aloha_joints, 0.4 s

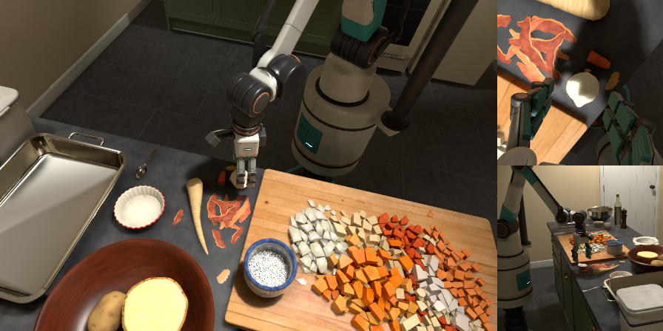R joints -16 23 143 0 90 41, 506 136 72, 0 1 -100, -42 -91 0, 80. Torso joints 142. Camera 794 569 750, -35 -51 -79, -86 52 5
[-0.275, 0.396, 2.497, 0.005, 1.567, 0.710, 0.67, 0.142]

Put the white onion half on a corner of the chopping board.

[-0.276, 0.412, 2.515, 0.004, 1.568, 0.711, 0.67, 0.142]
